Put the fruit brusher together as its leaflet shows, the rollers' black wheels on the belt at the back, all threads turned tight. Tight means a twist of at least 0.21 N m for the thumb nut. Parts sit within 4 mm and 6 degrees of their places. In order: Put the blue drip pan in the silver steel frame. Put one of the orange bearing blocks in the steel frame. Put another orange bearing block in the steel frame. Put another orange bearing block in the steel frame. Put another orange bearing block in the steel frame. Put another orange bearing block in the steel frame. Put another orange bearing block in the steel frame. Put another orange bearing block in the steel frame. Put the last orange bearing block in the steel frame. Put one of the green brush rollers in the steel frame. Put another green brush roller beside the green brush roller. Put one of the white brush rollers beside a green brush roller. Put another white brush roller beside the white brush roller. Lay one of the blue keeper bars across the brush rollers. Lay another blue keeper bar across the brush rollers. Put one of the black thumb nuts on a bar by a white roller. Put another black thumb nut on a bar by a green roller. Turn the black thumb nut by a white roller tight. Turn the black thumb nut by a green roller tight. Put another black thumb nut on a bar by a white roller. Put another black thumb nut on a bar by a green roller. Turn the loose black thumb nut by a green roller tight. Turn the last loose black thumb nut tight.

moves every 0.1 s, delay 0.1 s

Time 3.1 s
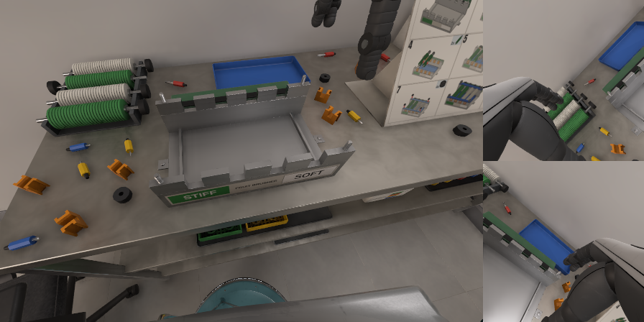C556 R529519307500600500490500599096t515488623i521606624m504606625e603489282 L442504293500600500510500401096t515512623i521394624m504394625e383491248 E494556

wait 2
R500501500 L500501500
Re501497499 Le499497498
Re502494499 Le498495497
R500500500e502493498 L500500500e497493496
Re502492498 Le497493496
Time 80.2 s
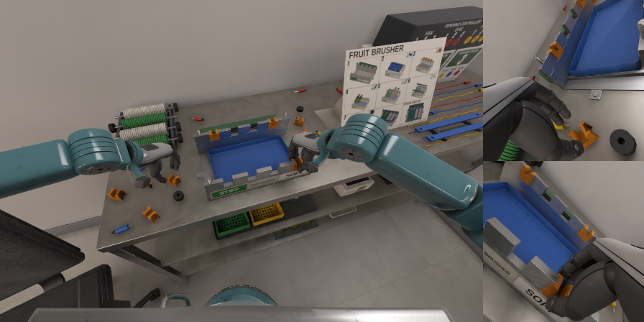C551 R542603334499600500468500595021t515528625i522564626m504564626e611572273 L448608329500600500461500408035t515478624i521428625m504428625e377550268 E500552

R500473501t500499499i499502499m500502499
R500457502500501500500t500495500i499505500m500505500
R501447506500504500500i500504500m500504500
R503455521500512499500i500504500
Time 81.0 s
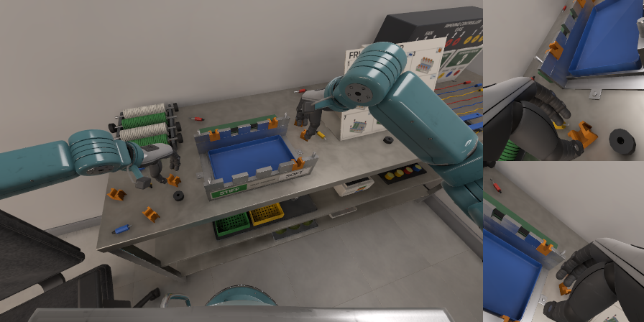C551 R545580348499600500496500600036t515521624i521572625m504572625e602562287 L448608329500600500461500408035t515478624i521428625m504428625e377550268 E500552

R504516528501517499500
R502509515501509499500
R501504505501503500500
hold
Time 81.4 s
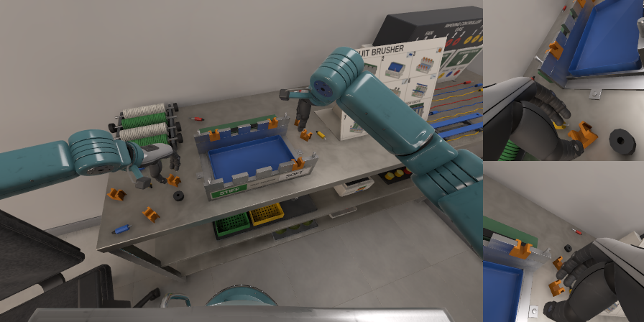C551 R546586360500600499521501598036t515521624i521572625m504572625e594564292 L448608329500600500461500408035t515478624i521428625m504428625e377550268 E500552

hold
hold
L500510500
L500520501
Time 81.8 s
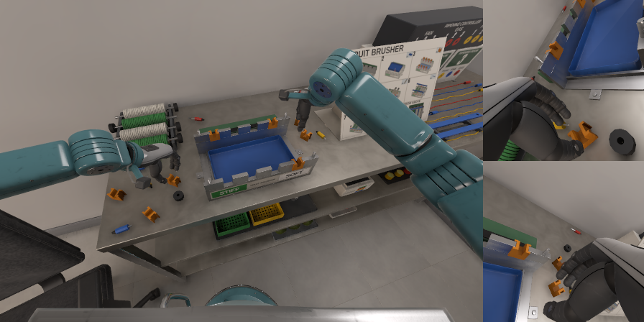C551 R546587361500600500522500598036t515521624i521572625m504572625e594564292 L448608329500600500461500408035t515478624i521428625m504428625e377550268 E500552

L501524501
L500521501t500497500i500502500m500503500
L500513500500501500500t500494500i500504500m500505500
Li500504500m500505500
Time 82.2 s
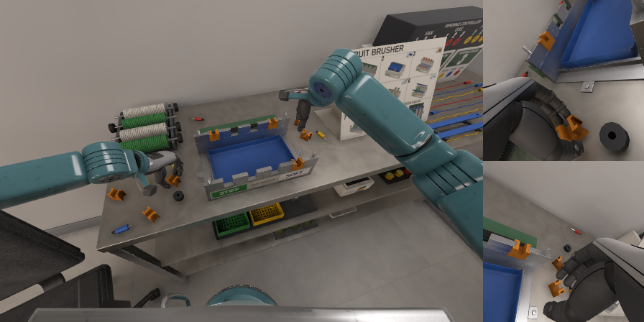C551 R546587361500600500522500598036t515521624i521572625m504572625e594564292 L448617329500600500461500408034t515478624i521428625m504429625e378554268 E500552

Lt500495500i500504500m500505500
Lt500496500i500504500m500505500
Lt500496500i500504500m500506500
Lt500496500i500504500m500506500
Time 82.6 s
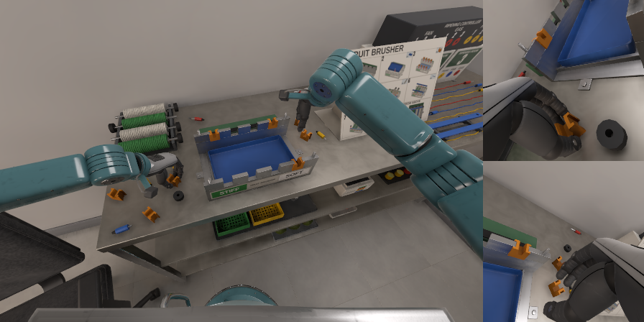C551 R546587361500600500522500598036t515521624i521572625m504572625e594564292 L448618329500600500460500408023t515472624i521433625m504435626e378555268 E500552

Lt500501500i500504501m500501500
Lt500498499i501500500m500502499
Lt500491497i500503498m500504498
Lt501483495i499507497m500506498
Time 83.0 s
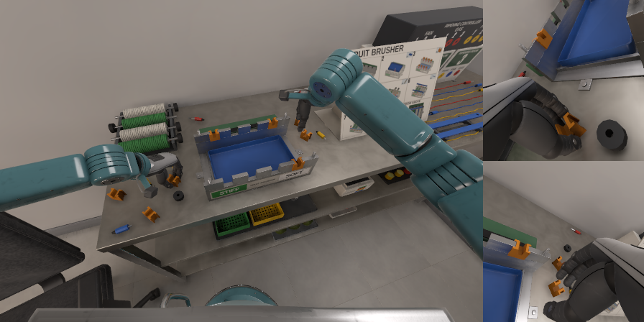C551 R546587361500600500522500598036t515521624i521572625m504572625e594564292 L448618329500600500461500408019t515472625i521437626m504438626e378555268 E500552

Lt501480494i499511496m501507497
L500498500
L500486500500499500500t501483495m501508497
L502471500500498500500
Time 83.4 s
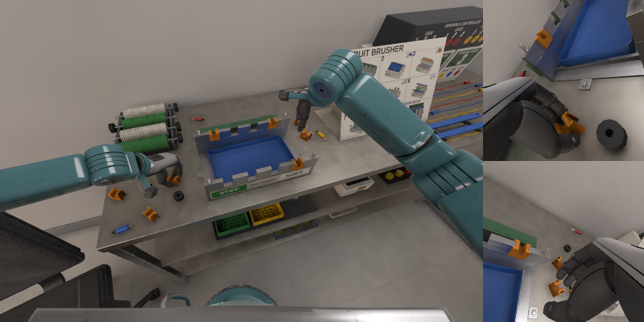C551 R546587361500600500522500598036t515521624i521572625m504572625e594564292 L448618329500600500461500408016t516468624i521437625m504438626e378555268 E500552

L508455500500494500500e500484508
L515446499500489500500e506483517
L526445494500485500500e515488528
L535451489500483500500e528492539
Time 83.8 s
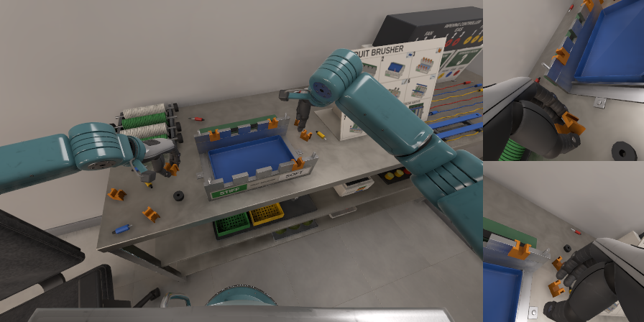C551 R547587361500600500522500598036t515521624i521572625m504572625e594564292 L452601329500600500469500405016t516469624i521437625m505438626e379549272 E500552

L542459484500481500500e541494547
L548465479500481500500e553494551
L551468476499481500500e564481551
L551472477499481500500e569463545
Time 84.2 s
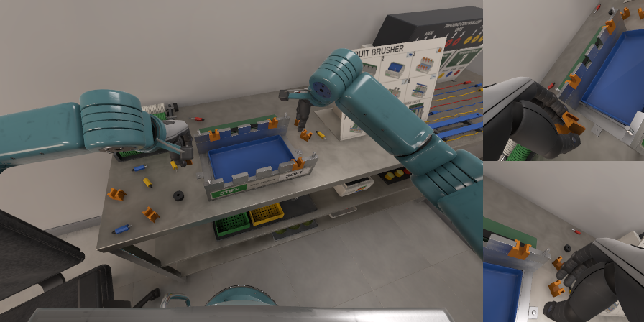C551 R546587361500600500522500598036t515521624i521572625m504572625e594564292 L469582322501600500496500400016t516469624i521437625m505438626e395546290 E500552

L548486483500481501500e567459534
Re502497501 L542504491500483501500e561466521
L527528503500488500500e539477509
L511546512500494499500e519485502
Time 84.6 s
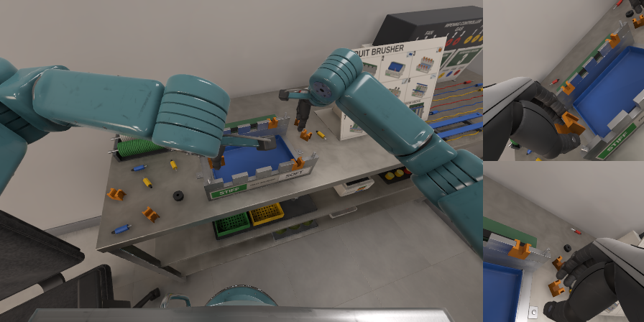C551 R546587361500600500522500598036t515521624i521572625m504572625e594563292 L489576315499600500523500403016t516469624i521437625m505438626e424530305 E500552

L501545511e507494501
L499533506e503505501
L500518502
L500506500500500500500
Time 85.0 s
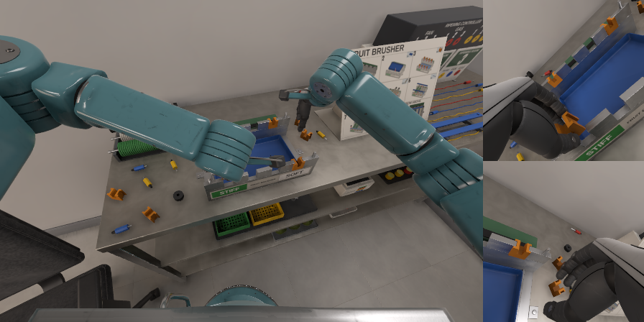C551 R547587361500600500522500598036t515521624i521572625m504572625e594563292 L492593319500600500528500404016t516469624i521437625m505438626e429527306 E500552

hold
hold
hold
L500500500499502500500
L500501500499504501500
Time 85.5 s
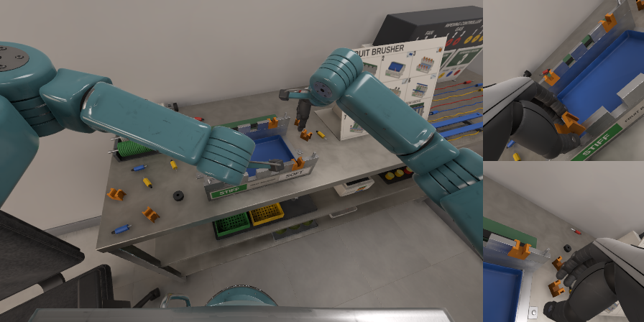C551 R547587361500600500522500598036t515521624i521572625m504572625e594563292 L492594319500600500528500404016t516469624i521437625m505438626e429529306 E500552

L500502500499505502500
L500503500499504502500
L500503501500503502500
L500505500
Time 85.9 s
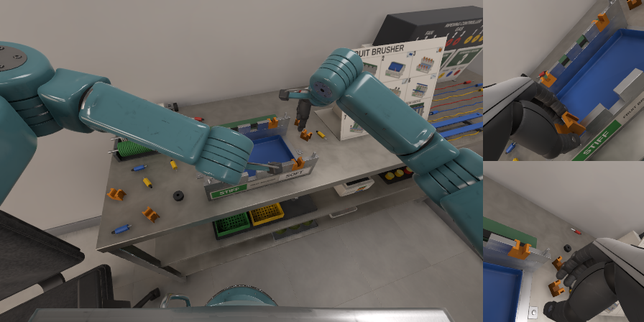C551 R547587361500600500522500598036t515521624i521572625m504572625e594563292 L492595319497600499522499403016t516469624i521437625m505438626e429529306 E500552

L500506500500500500500
L500506500
L500505500
L500506500
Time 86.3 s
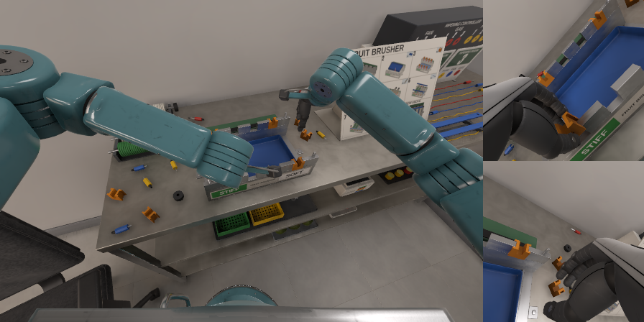C551 R546587361500600500522500598036t515521624i521572625m504572625e594563292 L492598319497600499521500402016t516469624i521437625m505438626e429530306 E500552

L500506500
L500505500
L500505500
L500506500
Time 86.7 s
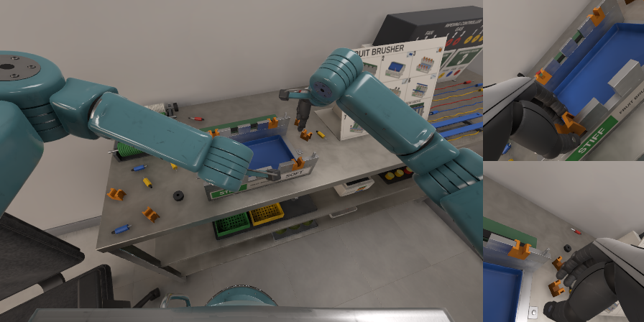C551 R546587361500600500522500598036t515521624i521572625m504572625e594563292 L492600319497600499521499402016t516469624i521437625m505438626e430531306 E500552

L500506500
L500506500
L500505500
L500505500
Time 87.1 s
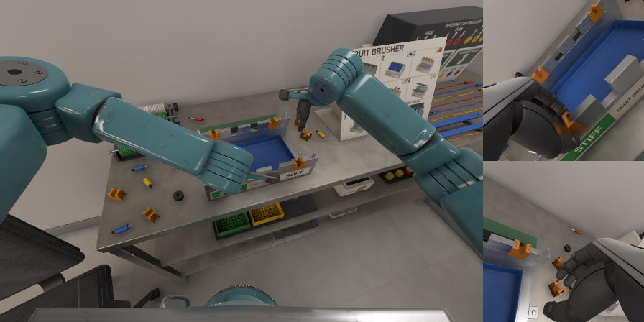C551 R546587361500600500522500598036t515521624i521572625m504572625e594563292 L492603319497600499521499402016t516469624i521437625m505438626e430533306 E500552

hold
hold
hold
R507507508500506500500 Lt501491498i500505499m500504499
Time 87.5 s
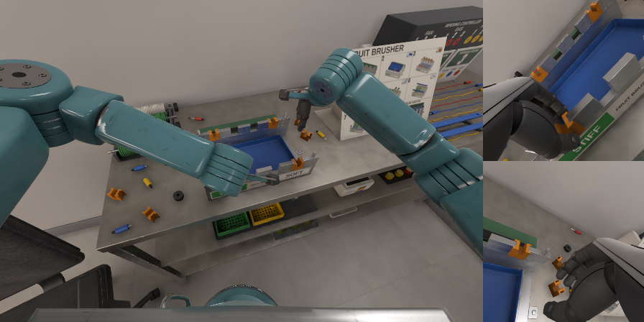C551 R546587361500600500522500598036t515521624i521572625m504572625e594563292 L492603319497600499522500402016t516469624i521437625m505438626e430534306 E500552

R514514516500513500500 Lt500499500i500500501m500501500
R522522525500520500500 Lt500501500i500499500m500499500
R527527530500525500500 Lt500501500i500498500m500498500
R529530532500527499500 Lt500502499i500498499m500498499
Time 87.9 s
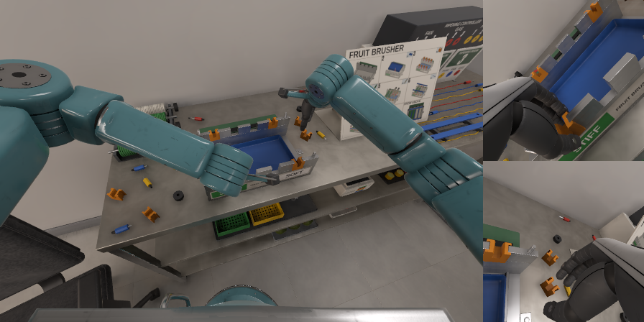C551 R554594369499600500543500590036t515521624i521572625m504572625e592564293 L492603319497600499522500402019t516471625i521436625m505437626e430534306 E500552

R527529530500525499500 L499499500t500502500i500497500m500497500
R518527520501517500500 L499486500t500505500i500495500m500494500e499489499
R509523510501509500500 L500471500t500503500m500496500e496479499
R503514503 L498455500t500506500i500494500m500494499e492471497
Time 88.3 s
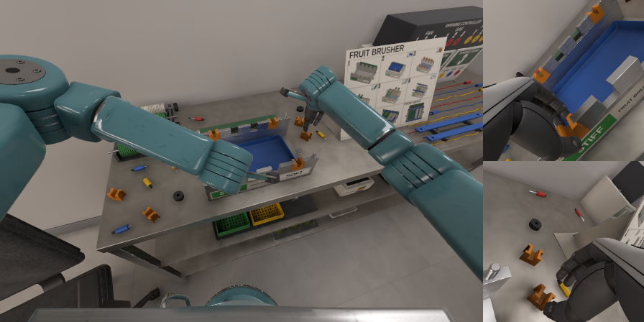C551 R563606379499600499568501573036t515521624i521572625m504572625e582565296 L492600319497600499521500402027t515474624i521432625m505432626e430533306 E500552

R500505501 L491447500500501500500t500504500i500497500e483468494
L474454500500504500500e464472488
L456471498500506500500e445484481
Re502499500 L444493498500507499500e434498473
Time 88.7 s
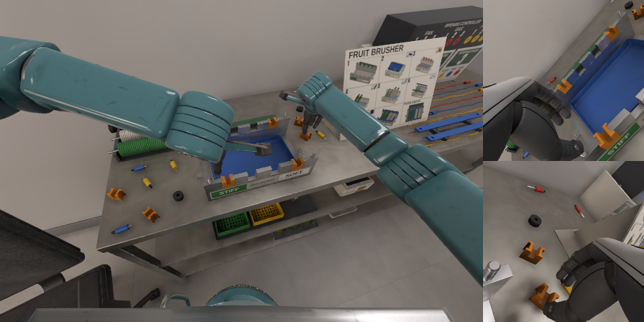C551 R563609380500600500569501572036t515521624i521572625m504572625e580565297 L486582319497600499519500402035t515478624i521428625m504428625e421520303 E500552

L441511498500508499500e430510464
L440520498500508500500e433515456
L440523498500507500500
L440523499500507500500
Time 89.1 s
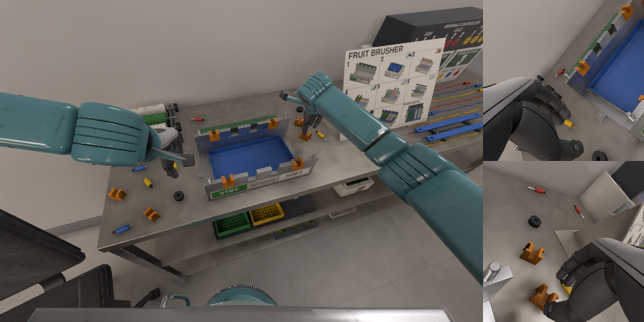C551 R563609380500600500569500572036t515521624i521572625m504572625e581565297 L459585318498600500506500400036t515479624i521428625m504428625e392523289 E500552

R500500500 L440522498500508500500
L440521498500508499500
L440522498500507499500
L441522499500507500500
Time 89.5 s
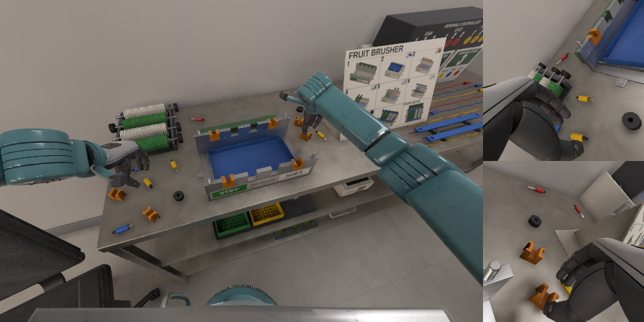C551 R563609380500600500569500572036t515521624i521572625m504572625e581565297 L433595318500600500494500400036t515479624i521428625m504428625e371531260 E500552

L444520498500507500500
L455516498500506500500
L468511499500504500500
L483506500500502500500
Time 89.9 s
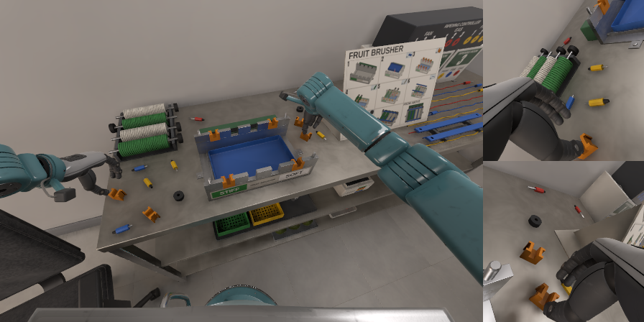C551 R563609380500600500569500572036t515521624i521572625m504572625e581565297 L412603317500600500485500401036t515479624i521428625m504428625e366535238 E500552

hold
hold
hold
hold
R499510499 L500505500
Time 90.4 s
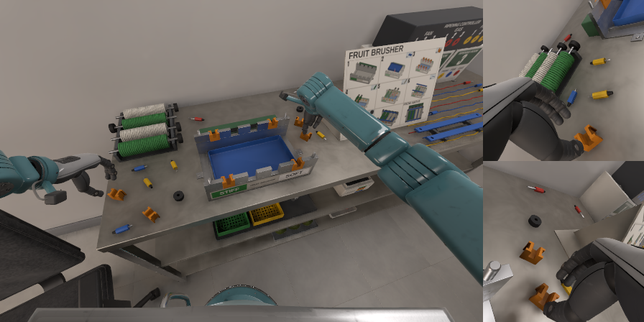C551 R563609380500600500569500572036t515521624i521572625m504572625e581565297 L409604317500600500484500401036t515479624i521428625m504428625e365536235 E500552

R499520499 L500511500
R500524499 L500512500
R500521500t500504500i500497500m500497500 L501510500
R500512500t500506500i500495500m500495500 L501506500
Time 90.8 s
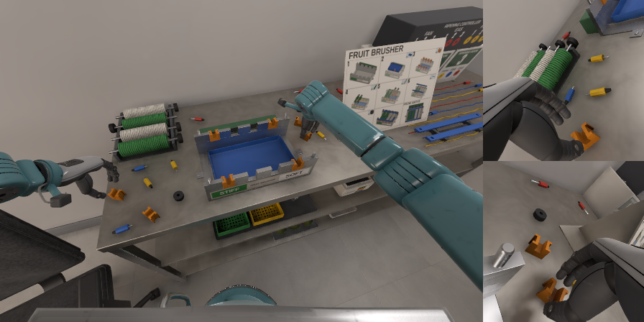C551 R563615379500600500569501572036t515521624i521572625m504572625e580568296 L409607317500600500484500401036t515479624i521428625m504428625e365536236 E500552

Rt500506500i500495500m500495500
Rt500505500i500495500m500495500
Rt500505500i500495500m500495500
Rt500504500i500495500m500495500
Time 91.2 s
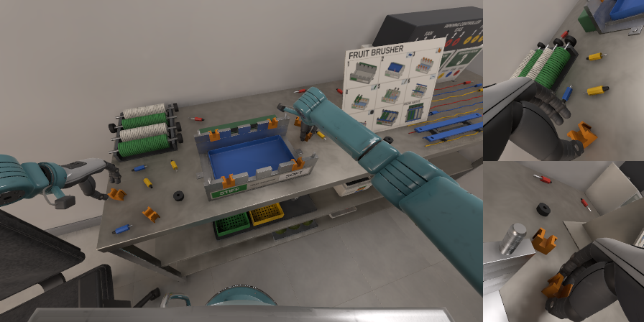C551 R563618379500600500569500572024t515528625i521567625m504566625e579569295 L409609317500600500484500401036t515479624i521428625m504428625e365536237 E500552

Rt500504500i500495500m500494500
Rt500503499i500498499m500499499
Rt501511497i500494498m500498498
Rt502518494i499491496m500496497
